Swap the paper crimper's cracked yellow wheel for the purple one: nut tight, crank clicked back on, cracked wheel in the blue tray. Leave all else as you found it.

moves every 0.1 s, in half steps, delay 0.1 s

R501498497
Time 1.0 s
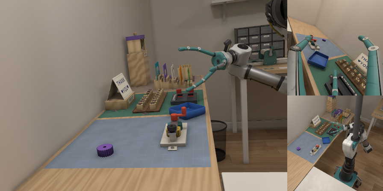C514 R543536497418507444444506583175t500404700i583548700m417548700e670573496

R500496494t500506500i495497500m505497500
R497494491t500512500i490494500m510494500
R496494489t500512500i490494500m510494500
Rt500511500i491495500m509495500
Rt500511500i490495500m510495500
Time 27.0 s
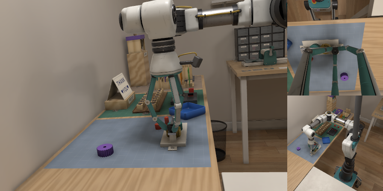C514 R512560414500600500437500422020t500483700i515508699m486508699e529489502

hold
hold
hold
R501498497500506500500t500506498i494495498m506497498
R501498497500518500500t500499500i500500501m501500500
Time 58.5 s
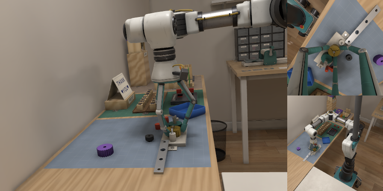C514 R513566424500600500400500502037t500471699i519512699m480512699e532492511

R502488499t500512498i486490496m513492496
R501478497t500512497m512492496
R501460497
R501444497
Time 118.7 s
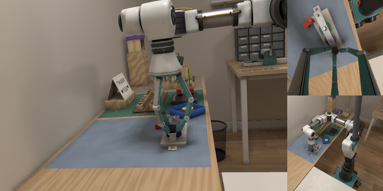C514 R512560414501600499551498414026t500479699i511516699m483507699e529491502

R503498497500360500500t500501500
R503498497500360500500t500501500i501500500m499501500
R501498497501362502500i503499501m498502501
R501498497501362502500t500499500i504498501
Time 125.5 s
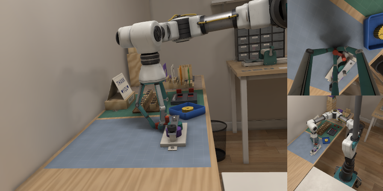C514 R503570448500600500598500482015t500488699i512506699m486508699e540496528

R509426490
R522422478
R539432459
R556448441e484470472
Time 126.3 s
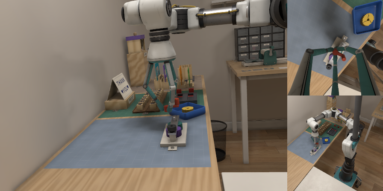C514 R513554438500600500598500482015t500488699i512507699m486508699e537487523

R514514485
hold
hold
hold
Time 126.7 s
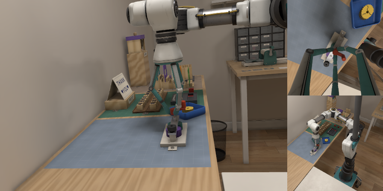C514 R516555435500600500598500481015t500488699i512507699m486508699e536488521

hold
R501502502499500503500i487495495m513491494
R501504502497500505500
R501510504498500507500
R501514502
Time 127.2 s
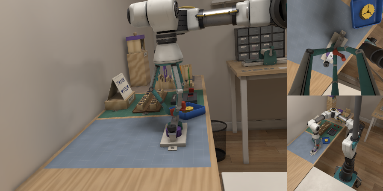C514 R516556435499600499598501481015t500488699i511507699m486508699e536489522

R502520499
R501522497
Rm514493495
hold
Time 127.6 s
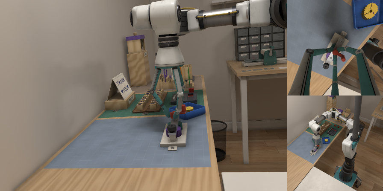C514 R516559435497600499598503481015t500488699i511507699m486507699e536490523

Ri489493495
hold
hold
Rt500504499i494497498m507496498
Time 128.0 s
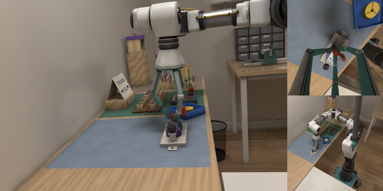C514 R516560435497600499598503481014t500488699i511507698m486508699e536491523

Rt500500501i499500500m500499500
Rt500499500i500501500m499500500
Rt500499500i501501500m498501500
Rt500498499i502501500m498501500
R501498497t500498500i502501500
Rt500497500
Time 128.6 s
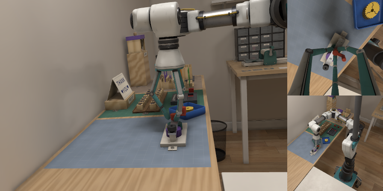C514 R516560435497600499598503481020t500486699i514508699m483509699e536491523

Rt500496500i502501500
R501494497499500498500t500497500m501500500
R504486494503500495500i502501501
R504478492t500499501
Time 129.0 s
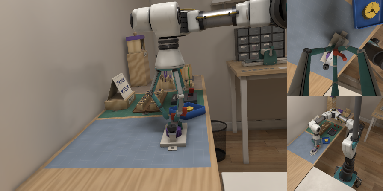C514 R516560435497600499598502481024t500482699i516509699m483510699e536491523

R504472492503500495500
R503472495t500504500i496497500m503498500
R501476497t500506500
R499482498i496497500m503498501
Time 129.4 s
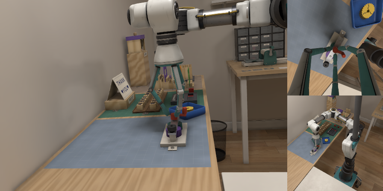C514 R516556435500600500598500481021t500483700i515508700m485509699e536489521

R501488497t500505500i496498500m503498500
Rt500505500i496498500m504498500
Rt500505500i495498500m504497500
R501502497t500505500i496498500m504498500
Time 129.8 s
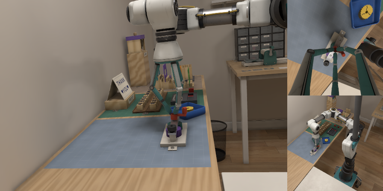C514 R516554435500600500598500481009t500490700i510506700m489506699e536488521

R501506497t500505500i496497500m504498500
R501512497t500505500i496497500m504498500
R501514497i496497500m504498500
R501516497m504497500
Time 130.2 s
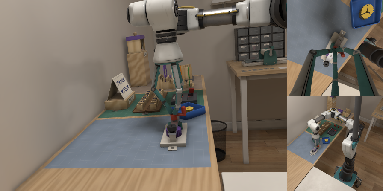C514 R516555435500600500598500481000t500495700i506504700m494504700e536488521

R501522497t500505498i494496498m505497498
R502526499t500511496i487493495m512493495
R500530500t500516493i481489491m517489491
R500530500m517489492
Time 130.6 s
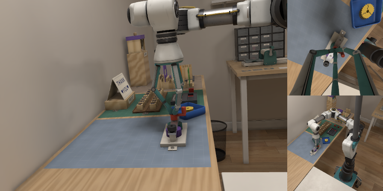C514 R516556435500600500598500481000t500496699i505503699m495504699e536489521

hold
hold
R501514497
R501500497t500514495i483489493m516490493
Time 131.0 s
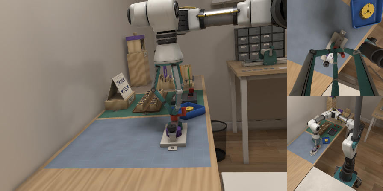C514 R516556435499600499598500481000t500497698i504503698m496504698e536489521

R501480497t500503498i493495496m506496496
R502460499500500500500t500483501i512506500m487506500
R504446501491500505500t500469501i525514501m475514501
R508446504482500508500t500471501i526515502m475515502
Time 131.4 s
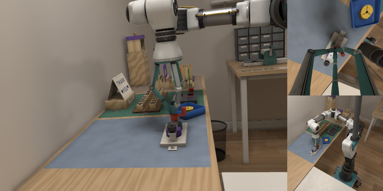C514 R516553435500600500598500481011t500487699i510506698m490506698e536488521

R511458509470500512500i516509501
R513464515461500515500
R519470519455500517500
R523472524454500520500m499500500
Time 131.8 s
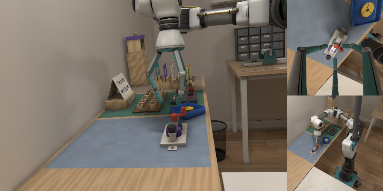C514 R517546435493598484598503481059t500464699i531518700m469518699e540488530

R530478526454500520500
R533482529454500520500
R537486530453498518500
R538488532453498518500e641556605
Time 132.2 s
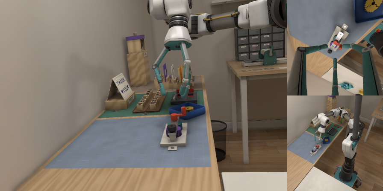C514 R520542438483590459597509479059t500464699i531518700m469518699e554496548

R538490532453498518500
R538492532453500518500
R538494532455500517500
R535494528458500518500
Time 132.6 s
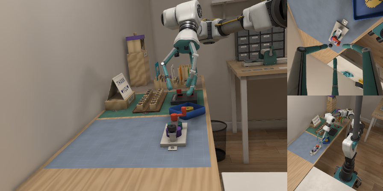C514 R526540442476574438597512477059t500464699i531518700m468518699e576504564

R529494524465500516500
R522494516472500511500
hold
hold
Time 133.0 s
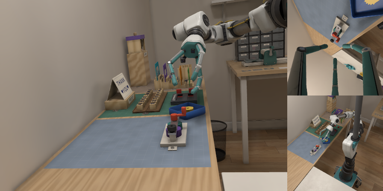C514 R530538445470559425595516475059t500464699i531518700m468518699e598509572

R501498497
hold
hold
hold
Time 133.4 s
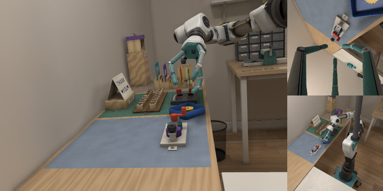C514 R530538446470557424595515474059t500464699i531518700m468518699e601509573

hold
hold
hold
hold
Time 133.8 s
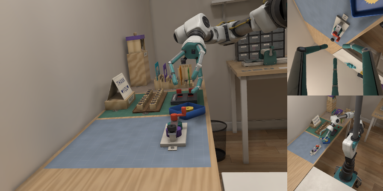C514 R530538446470557424595515474059t500464699i531518700m468518699e601509573

hold
hold
hold
hold
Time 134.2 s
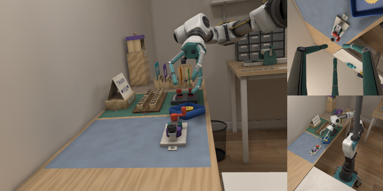C514 R530538446470557424595515474059t500464699i531518700m468518699e601509573

done
